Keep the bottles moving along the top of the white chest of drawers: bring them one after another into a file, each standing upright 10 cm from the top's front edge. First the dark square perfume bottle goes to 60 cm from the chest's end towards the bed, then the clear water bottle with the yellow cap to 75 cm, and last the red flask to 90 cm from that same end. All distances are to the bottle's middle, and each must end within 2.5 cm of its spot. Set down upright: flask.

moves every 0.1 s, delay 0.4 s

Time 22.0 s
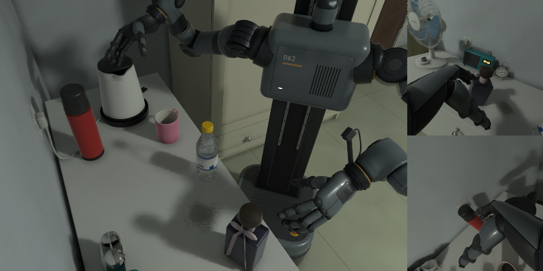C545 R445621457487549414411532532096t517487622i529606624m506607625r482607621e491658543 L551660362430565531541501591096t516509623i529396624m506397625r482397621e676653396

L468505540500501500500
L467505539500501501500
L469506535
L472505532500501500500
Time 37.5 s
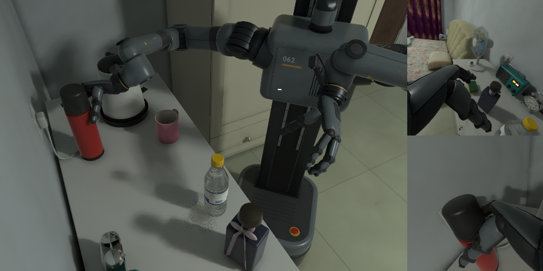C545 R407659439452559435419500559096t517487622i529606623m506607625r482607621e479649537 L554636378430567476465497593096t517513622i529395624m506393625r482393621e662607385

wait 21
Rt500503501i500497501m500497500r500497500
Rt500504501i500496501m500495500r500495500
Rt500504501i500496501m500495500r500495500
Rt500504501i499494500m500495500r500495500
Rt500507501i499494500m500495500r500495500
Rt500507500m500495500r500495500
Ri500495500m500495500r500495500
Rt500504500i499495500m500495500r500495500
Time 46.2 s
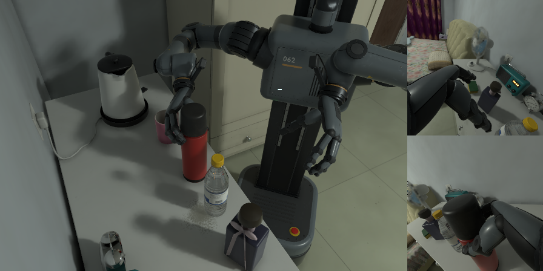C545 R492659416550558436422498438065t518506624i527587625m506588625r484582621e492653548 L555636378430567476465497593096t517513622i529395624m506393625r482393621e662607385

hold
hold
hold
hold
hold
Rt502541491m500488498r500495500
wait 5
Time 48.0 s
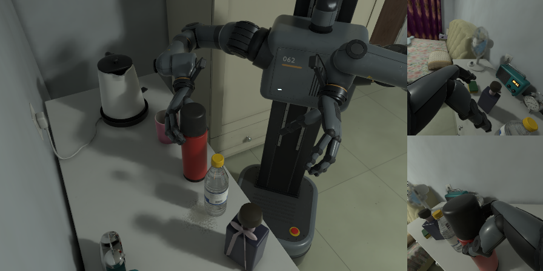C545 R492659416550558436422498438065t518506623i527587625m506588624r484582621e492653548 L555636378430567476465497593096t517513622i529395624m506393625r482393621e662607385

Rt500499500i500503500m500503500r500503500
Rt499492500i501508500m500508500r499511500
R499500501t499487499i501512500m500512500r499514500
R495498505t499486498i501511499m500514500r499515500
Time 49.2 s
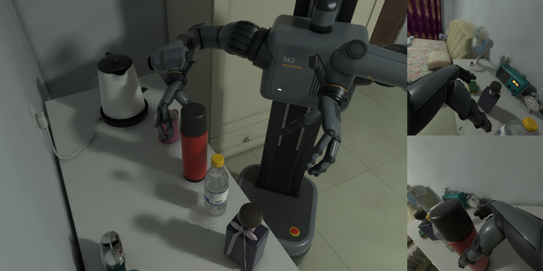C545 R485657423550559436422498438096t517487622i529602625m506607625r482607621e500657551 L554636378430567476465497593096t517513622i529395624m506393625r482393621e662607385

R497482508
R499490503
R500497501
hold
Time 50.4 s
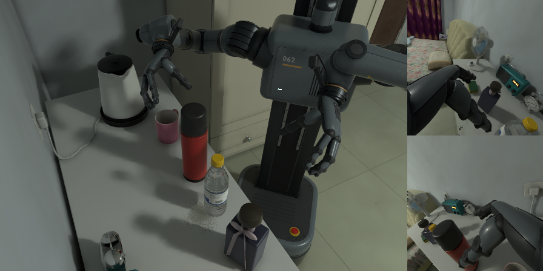C545 R476639435550558436422499438096t517486621i529602625m506607625r482607621e501660550 L554636378430567476465497593096t517513622i529395624m506393625r482393621e662607385

hold
hold
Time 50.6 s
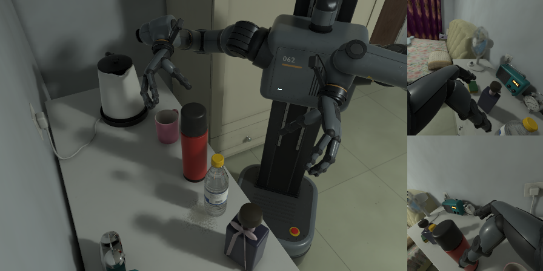C545 R476639435550558436422499438096t517486621i529602625m506607625r482607621e501660550 L554636377430567476465497593096t517513622i529395624m506393625r482393621e662607385

hold
hold
hold
hold
hold
hold
hold
hold
hold
hold
Rt500501500
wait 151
done
